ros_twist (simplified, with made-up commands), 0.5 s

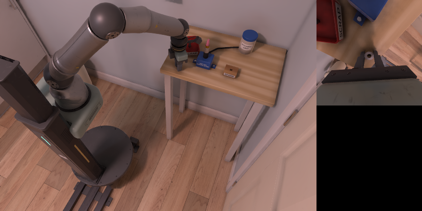R 376 -385 15, 0 0 -100, -77 -63 0, 27. Base. Camera -360 -642 890, 48 25 -84, 40 -92 -5

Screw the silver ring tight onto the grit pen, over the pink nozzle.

twist: {linear: {x: 0.021, y: -0.034, z: 0.151}, angular: {x: 0.00, y: 0.00, z: 0.06}}
gripper: {position: 0.000}
cmd_vel: {linear: {x: 0.000, y: 0.000}, angular: {z: 0.000}}
